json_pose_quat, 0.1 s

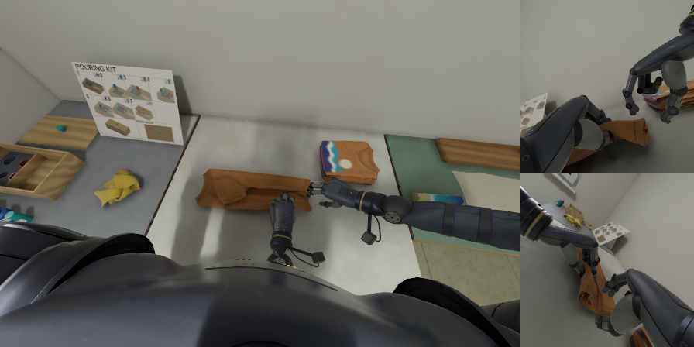R 368 -154 68, 17 35 -92, 41 82 39, 40, tips 15 19 125, 24 75 126, 6 75 125, -10 40 66, -21 39 59. L 351 -68 58, 72 -20 -66, -69 -24 -68, 0, tips 15 -37 126, 21 -53 126, 4 -50 126, -13 -47 122, -27 -49 109. Base. Head 8 60. Camera 116 9 639, 49 7 -87, 14 -99 0
{"right": {"position": [0.368, -0.154, 0.068], "rotation": [0.045, 0.226, 0.954, 0.193], "gripper": 0.040, "thumb": [0.015, 0.019, 0.125], "index": [0.024, 0.075, 0.126], "middle": [0.006, 0.075, 0.125], "ring": [-0.010, 0.040, 0.066], "little": [-0.021, 0.039, 0.059]}, "left": {"position": [0.351, -0.068, 0.058], "rotation": [0.175, -0.692, 0.593, -0.372], "gripper": 0.000, "thumb": [0.015, -0.037, 0.126], "index": [0.021, -0.053, 0.126], "middle": [0.004, -0.050, 0.126], "ring": [-0.013, -0.047, 0.122], "little": [-0.027, -0.049, 0.109]}, "base": [0.000, 0.000, 0.000], "head": [0.141, 1.049]}

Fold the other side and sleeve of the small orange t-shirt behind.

{"right": {"position": [0.373, -0.159, 0.066], "rotation": [0.037, 0.201, 0.962, 0.183], "gripper": 0.050, "thumb": [0.015, 0.015, 0.125], "index": [0.024, 0.079, 0.126], "middle": [0.006, 0.079, 0.125]}, "left": {"position": [0.353, -0.068, 0.062], "thumb": [0.017, -0.059, 0.118], "index": [0.020, -0.039, 0.121], "middle": [0.004, -0.043, 0.123], "little": [-0.027, -0.050, 0.109]}, "head": [0.143, 1.047]}
